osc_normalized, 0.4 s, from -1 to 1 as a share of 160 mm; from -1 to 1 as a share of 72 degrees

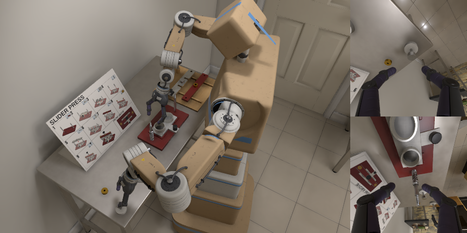R 364 76 126, 19 35 -92, -87 50 1, 59, tips 0 -38 146, 0 37 147. L 367 488 97, 37 20 -91, -49 87 0, 56, tips 0 37 146, 0 -36 147. Base. Camera 3 922 1200, 19 -62 -76, -96 -29 0

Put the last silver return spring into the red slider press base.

[0.080, -0.581, 0.092, -0.011, 0.012, -0.185, 0.06, 0.000, 0.000, 0.000, 0.000, 0.000, 0.000, -0.001, -0.002, 0.001, 0.000, 0.000, 0.000, 0.11, 0.000, 0.000, 0.000, 0.000, 0.000, 0.000, 0.000, 0.000, 0.000]
